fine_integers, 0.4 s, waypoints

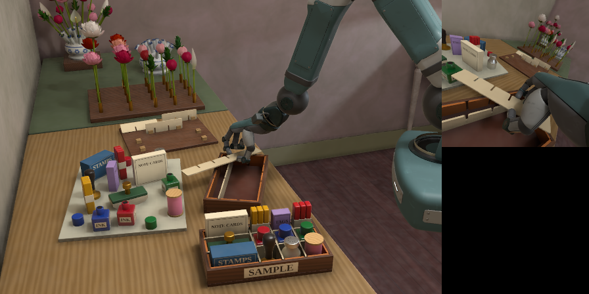R 540 -98 50, 26 26 -93, 76 -64 4, 17, tips 17 24 107, 17 68 108, 6 45 63. Base. Camera 270 1002 637, 24 -87 -44, -97 -25 -2
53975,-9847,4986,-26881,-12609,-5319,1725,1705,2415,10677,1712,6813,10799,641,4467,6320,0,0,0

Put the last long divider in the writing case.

53992,-9831,3923,-26878,-12437,-5313,224,1632,2810,10482,1816,6172,10551,644,4474,6319,0,0,0
